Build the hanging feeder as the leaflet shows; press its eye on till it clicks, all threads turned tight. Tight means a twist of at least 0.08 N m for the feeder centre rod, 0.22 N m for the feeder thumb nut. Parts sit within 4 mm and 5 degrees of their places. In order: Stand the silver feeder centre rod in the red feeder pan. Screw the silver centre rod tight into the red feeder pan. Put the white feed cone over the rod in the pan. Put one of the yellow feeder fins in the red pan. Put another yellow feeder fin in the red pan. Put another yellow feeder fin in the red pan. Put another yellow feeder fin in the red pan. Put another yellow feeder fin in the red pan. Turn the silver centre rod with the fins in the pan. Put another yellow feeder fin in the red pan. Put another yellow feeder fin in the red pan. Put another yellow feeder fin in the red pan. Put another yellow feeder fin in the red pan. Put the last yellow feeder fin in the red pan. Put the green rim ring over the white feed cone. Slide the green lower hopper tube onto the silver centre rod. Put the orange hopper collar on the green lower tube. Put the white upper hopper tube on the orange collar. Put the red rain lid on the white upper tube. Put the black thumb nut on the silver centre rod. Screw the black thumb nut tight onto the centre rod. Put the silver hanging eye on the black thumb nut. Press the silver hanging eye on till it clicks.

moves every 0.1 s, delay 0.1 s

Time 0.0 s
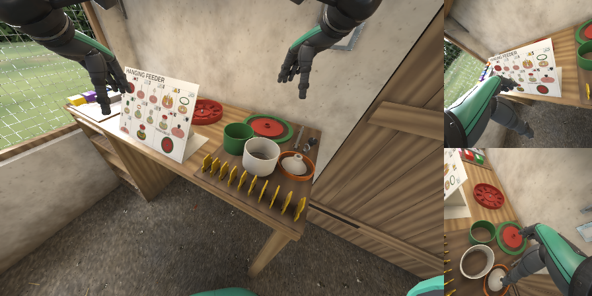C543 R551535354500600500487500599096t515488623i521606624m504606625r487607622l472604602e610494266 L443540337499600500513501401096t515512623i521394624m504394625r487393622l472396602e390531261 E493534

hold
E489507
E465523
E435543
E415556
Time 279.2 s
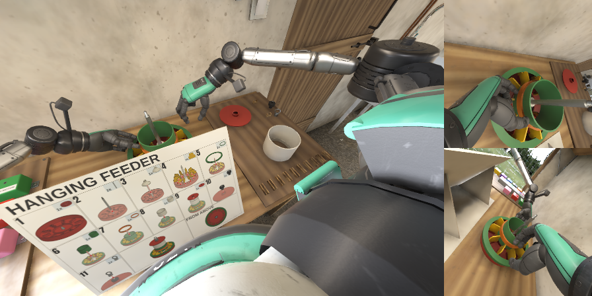C554 R488588349484599498406485468030t516524624i524570626m507570626r490541564l478540557e591536324 L432610335590544505530448420039t515490625i515416626m506456575r490460566l478461560e393555230 E469550

R551503499500512496500r500500502l500500502 L485503501
R551504498500515495500r500500502 L480497501500501500500e500497503
R551504496500518493500 L475491501500502501500e500494504
R551503494499519493500l501499501 L473485501501504504500e500491505
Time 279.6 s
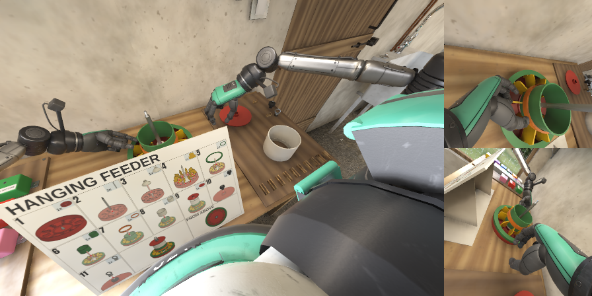C554 R511590349492600501401492491030t516524624i524570626m507570626r490541566l478540559e609535309 L424610335590544503529448420039t515490625i515416626m506456575r490460566l478461560e393554231 E469550

R551503495499516494500 L474478503503511511500
R551503496499512495500e524502460 L476471506505518518500
R552503497499509497500 L481464510507522521500
R552503497499507497500 L485458512509523521500
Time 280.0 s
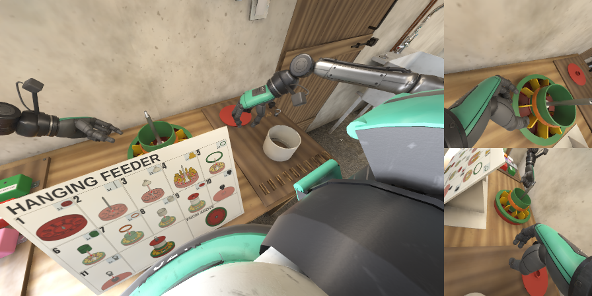C554 R534591347498600501401498511030t516524624i524570626m507570626r490540566l479539560e620534290 L413598337576564487519459411039t515490625i515416626m506456575r490460566l478461560e395547239 E469550

R552503497498507497500 L489452511511523520500e508471519
R551505497498507497500e509501465 L491451507512522518500e506471512
R547505497499507497500 L491451500514522517500e500475502
R541506497499507497500 L491453493516522515500e494480492
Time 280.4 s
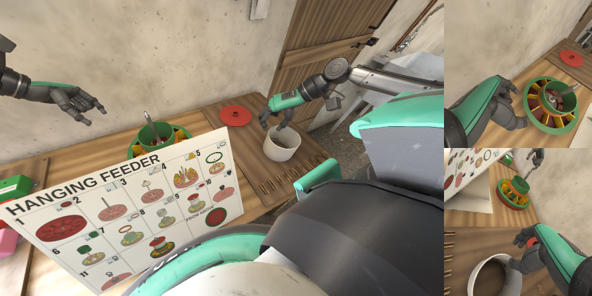C554 R556594346501600499402502522030t516524624i524570626m507570626r490540566l479539560e624535274 L407579340549585479496478402039t515490625i515416626m506456575r490460566l478461560e396535244 E469550

R530506498499506497500 L487455485518522514500e488483481
R519506499499505498500 L484460478519522512500
R509503500499503499500 L478471469520522509500
L473482462520522508500
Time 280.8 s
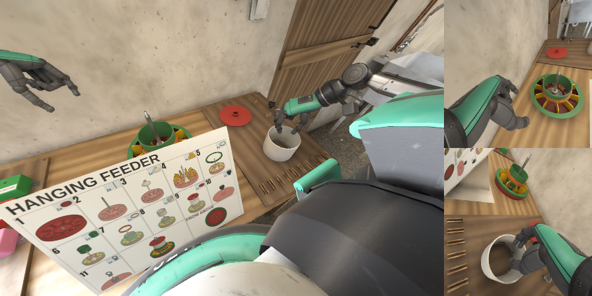C554 R566596345504600498404504529030t516524624i524570626m507570626r490540566l479539560e625534269 L399562331526596493465502406039t515490625i515416626m506456575r490460566l478461560e390531232 E469550

L470500460520522506500
L472515462519521503500
L478525471517518501500
R500500500 L486528482515515500500e498517482
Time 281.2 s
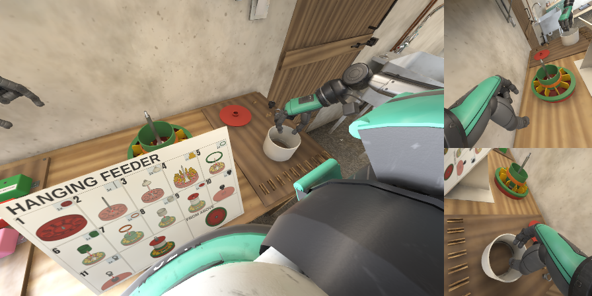C554 R566596345504600498404504529030t516524624i524570626m507570626r490540566l479539560e625534269 L387566317520597514438524425039t515490625i515416626m506456575r490460566l478461560e386539216 E469550

L493524492510511500500e500511493
L497517498506507500500
L500509500
hold
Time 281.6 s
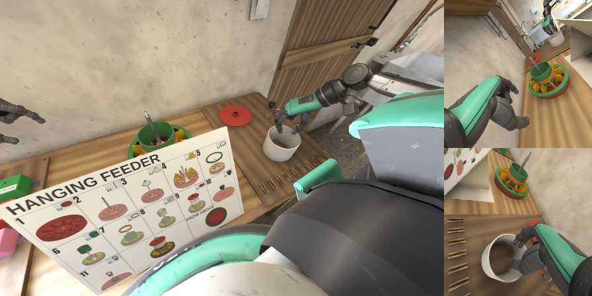C554 R566596345504600497404504529030t516524624i524570626m507570626r490540566l479539560e625534269 L386574315523595522430531436039t515490625i515416626m506456575r490460566l478461560e386543214 E469550

L500499499500500500500
hold
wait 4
Rt499498501i500503500 L500500500
Rt499485502i500519499m500510500r500499505l500500501
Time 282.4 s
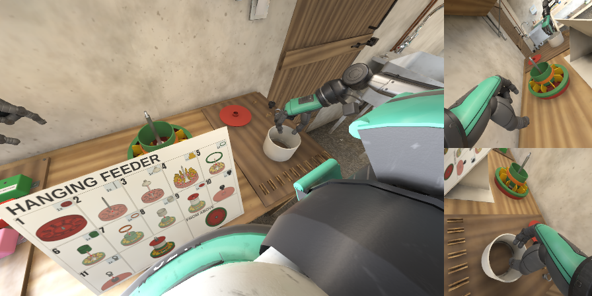C554 R566596345504600497404504529030t516524624i524570626m507570626r490540566l479539560e625534269 L386574314523595522430531436039t515490625i515416626m506456575r490460566l478461560e386543214 E469550

Rt499464498i499537494m499528498r498509529l500500515
Rt499451487i498546487m498545491r495544547l496520540
Rt499456481i497538484m497547484r496579535l492562538
Rt498474484i498524487m498530487r498573511l488582508
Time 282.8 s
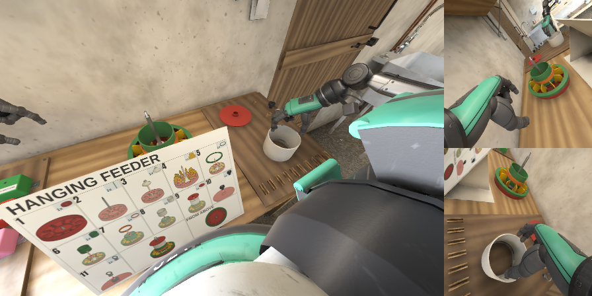C554 R566596345504600497404504529096t514482620i523613617m505606621r486564609l477546591e625534269 L386574314523595522430531436039t515490625i515416626m506456575r490460566l478461560e386543214 E469550

Rt501490491m499515491r502542494l494561487
Rt502496496m500506496r502520491l499527483
Rr501511494l501509491
R500504500t501504504i500495504m500495504r501499502l502499501
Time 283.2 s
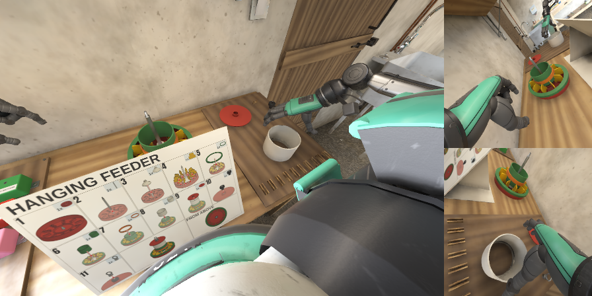C554 R566596345504600497404504529096t515464607i522629608m504629609r487627607l469621588e625534269 L386574314523595522430531436039t515490625i515416626m506456575r490460566l478461560e386543214 E469550

R500512499500501499500m500495504r500496504l502498502
R500517499i500495504m500495504r500495504
R500518499t500504503i500499501m500500501r500498502l501499502
R500518500t499503501i500499500m500499500
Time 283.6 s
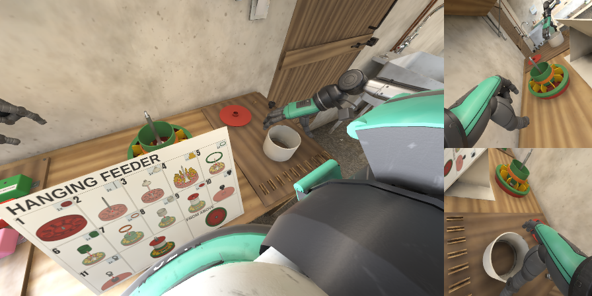C554 R566602345505600497405505530096t516468611i521624612m504624613r487624610l471620589e625534270 L386574314523595522430531436039t515490625i515416626m506456575r490460566l478461560e386543214 E469550

R500517500t499500500i500498501m500499501l500501500
R500512500t499500500i500499500l500500501
R500506499t500505503i499497502m500498501
R500501500t501500500i500500501m500499500
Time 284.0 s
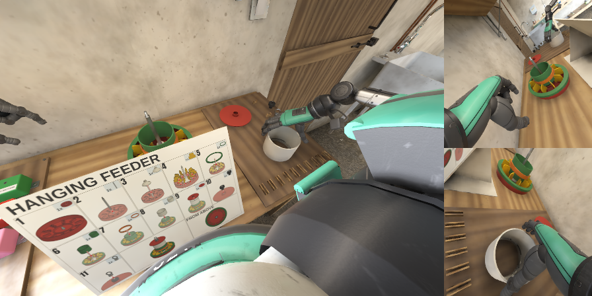C554 R565608345505600497405505530096t515470612i521622612m504623614r487623611l471619590e624534272 L386574314523595522430531436039t515490625i515416626m506456575r490460566l478461560e386543214 E469550

Rt500501501i500501500
Rt500505503i500498500m500498501
Rt500502502i500496504m500496504r500494504l501497503
Rt500502502i500497503
Rt500501501i500498502m500496503r500495504l501497503
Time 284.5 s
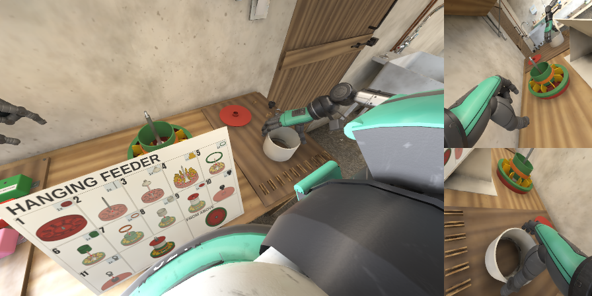C554 R565608345505600497405505530096t515475615i521620615m504620617r488620613l472618592e624534272 L386574314523595522430531436039t515490625i515416626m506456575r490460566l478461560e386543214 E469550

Rt500502501i500494504m500495503r500495503l500496504
Rt500502501m500495503r500495503l500496504
Rt500503501i500495503m500496503r500495503l500495504
Rt500503502i500499501m500496503r500496503l500495504
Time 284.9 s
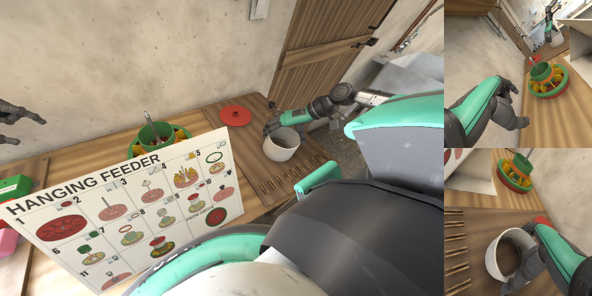C554 R565608345505600497405505530096t515476617i521615619m504614620r488614617l472613596e624534272 L386574314523595522430531436039t515490625i515416626m506456575r490460566l478461560e386543214 E469550

Rt500499499m500495503r500496503l500496503
Rt500498499m500497502r500495503l500496503
Rt500506502i500494502m500499499l500496503
Rt500514505i500492503m500499499
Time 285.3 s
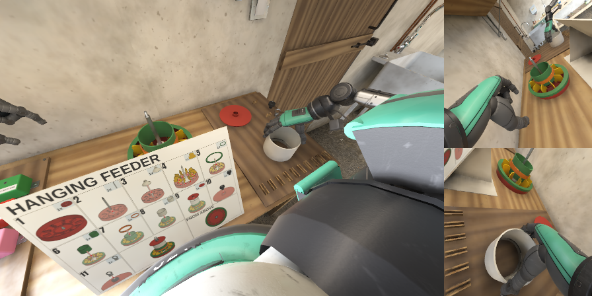C554 R565608345505600497405505530096t515475616i521615620m504611623r488608621l472607600e624534272 L386574314523595522430531436039t515490625i515416626m506456575r490460566l478461560e386543214 E469550

Rt500518506i500491503m500497500
Rm500495501r500497501
Rt498512504i500490504m500493502r500495501
Ri499489504
